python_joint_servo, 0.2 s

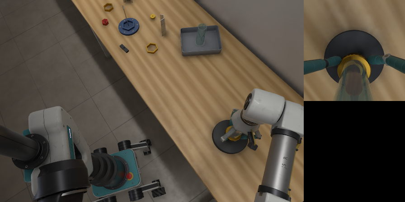R joints 102 28 -94 79 -86 90 95, 612 -64 67, 0 0 -100, -71 70 0, 53, tips 0 -33 199, 28 16 199, -28 17 199. Torso joints 263. Base. Camera 338 -185 881, 1 40 -92, 96 -28 -11
arm.servo_j([1.778, 0.493, -1.638, 1.378, -1.496, 1.565, 1.658])
arm.gripper.move(0.053)
arm.move_thumb(0.000, -0.033, 0.199)
arm.move_index(0.028, 0.016, 0.199)
arm.move_middle(-0.028, 0.017, 0.199)
torso.move(0.263)
base.move(0.000, 0.000, 0.000)

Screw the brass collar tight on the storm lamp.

arm.servo_j([1.779, 0.490, -1.640, 1.375, -1.493, 1.564, 1.832])
arm.gripper.move(0.038)
arm.move_thumb(0.000, -0.015, 0.195)
arm.move_index(0.005, 0.005, 0.192)
arm.move_middle(-0.006, 0.000, 0.192)
